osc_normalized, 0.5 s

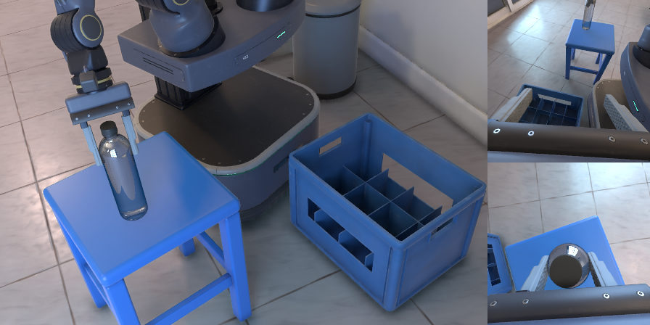R 278 -546 587, 39 -19 -90, -45 -89 -1, 57. L 412 120 717, -3 -78 -62, -100 6 -3, 110. Camera 994 -926 1211, -54 53 -66, 75 66 -8

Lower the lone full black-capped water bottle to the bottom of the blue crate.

[0.383, 0.233, 0.238, -0.007, -0.004, 0.064, 0.06, 0.000, 0.003, 0.000, 0.000, 0.000, 0.000, -1.00]
